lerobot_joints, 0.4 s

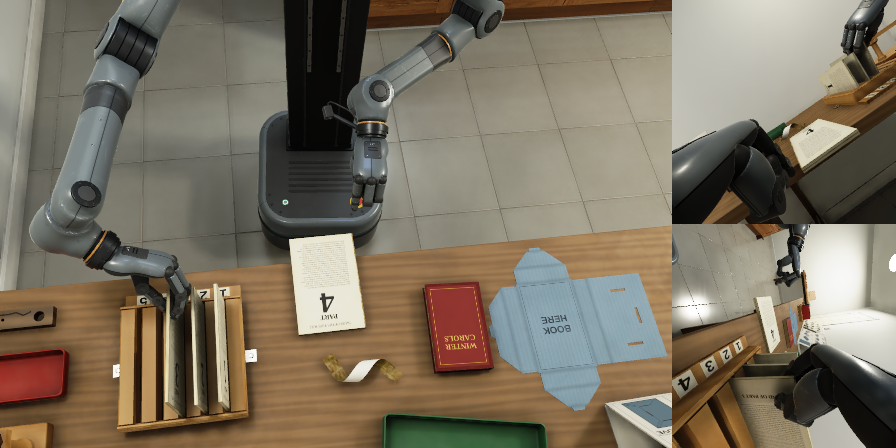R joints 39 39 -7 64 90 -76 -116, 709 -298 988, 63 21 -75, -22 97 8, 0, tips 18 43 121, 25 59 124, 6 58 125, -14 58 122. L joints -6 25 -51 112 -51 -52 79, 480 48 908, 50 -8 -86, -86 -3 -50, 0, tips 23 -44 80, 24 -47 124, 6 -44 75, -13 -40 67. Torso joints 735. Base. Camera 1006 -71 1975, -41 6 -91, 3 100 5
{"right_j1.pos": 38.9, "right_j2.pos": 39.2, "right_j3.pos": -6.7, "right_j4.pos": 63.7, "right_j5.pos": 90.2, "right_j6.pos": -76.4, "right_j7.pos": -116.4, "right_grip.pos": 0, "right_thumb_x.pos": 17.9, "right_thumb_y.pos": 42.9, "right_thumb_z.pos": 121.1, "right_index_x.pos": 24.6, "right_index_y.pos": 58.9, "right_index_z.pos": 124.2, "right_middle_x.pos": 5.6, "right_middle_y.pos": 58.4, "right_middle_z.pos": 124.6, "right_ring_x.pos": -13.5, "right_ring_y.pos": 58.0, "right_ring_z.pos": 122.3, "left_j1.pos": -6.1, "left_j2.pos": 25.4, "left_j3.pos": -50.7, "left_j4.pos": 112.0, "left_j5.pos": -51.5, "left_j6.pos": -52.1, "left_j7.pos": 79.1, "left_grip.pos": 0, "left_thumb_x.pos": 23.1, "left_thumb_y.pos": -44.0, "left_thumb_z.pos": 80.4, "left_index_x.pos": 23.5, "left_index_y.pos": -47.4, "left_index_z.pos": 123.9, "left_middle_x.pos": 5.6, "left_middle_y.pos": -43.9, "left_middle_z.pos": 75.0, "left_ring_x.pos": -13.1, "left_ring_y.pos": -40.4, "left_ring_z.pos": 67.0, "t1.pos": 734.7, "forward.pos": 0.0, "left.pos": 0.0, "turn_left.pos": 0.0}

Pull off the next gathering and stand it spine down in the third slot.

{"right_j1.pos": 42.0, "right_j2.pos": 38.3, "right_j3.pos": -7.9, "right_j4.pos": 58.1, "right_j5.pos": 89.9, "right_j6.pos": -77.7, "right_j7.pos": -117.4, "right_grip.pos": 0, "right_thumb_x.pos": 22.1, "right_thumb_y.pos": 71.4, "right_thumb_z.pos": 105.3, "right_index_x.pos": 22.6, "right_index_y.pos": 36.8, "right_index_z.pos": 114.1, "right_middle_x.pos": 5.6, "right_middle_y.pos": 48.5, "right_middle_z.pos": 119.3, "right_ring_x.pos": -13.5, "right_ring_y.pos": 54.8, "right_ring_z.pos": 121.2, "left_j1.pos": -6.2, "left_j2.pos": 25.4, "left_j3.pos": -50.7, "left_j4.pos": 112.1, "left_j5.pos": -51.5, "left_j6.pos": -52.1, "left_j7.pos": 79.1, "left_grip.pos": 0, "left_thumb_x.pos": 23.2, "left_thumb_y.pos": -43.7, "left_thumb_z.pos": 79.9, "left_index_x.pos": 23.5, "left_index_y.pos": -46.6, "left_index_z.pos": 124.0, "left_middle_x.pos": 5.6, "left_middle_y.pos": -43.6, "left_middle_z.pos": 75.1, "left_ring_x.pos": -13.1, "left_ring_y.pos": -40.0, "left_ring_z.pos": 67.3, "t1.pos": 734.7, "forward.pos": 0.0, "left.pos": 0.0, "turn_left.pos": 0.0}
